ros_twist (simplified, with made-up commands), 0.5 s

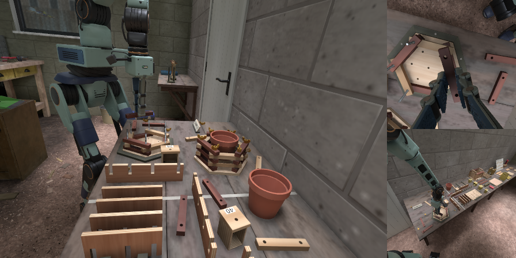R 423 -122 122, 0 0 -100, -93 36 0, 16. Base. Camera 914 -596 334, -45 81 -38, 85 51 8

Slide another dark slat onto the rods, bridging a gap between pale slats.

twist: {linear: {x: 0.000, y: 0.000, z: -0.028}, angular: {x: 0.00, y: 0.00, z: 0.00}}
gripper: {position: 0.009}
cmd_vel: {linear: {x: 0.000, y: 0.000}, angular: {z: 0.000}}
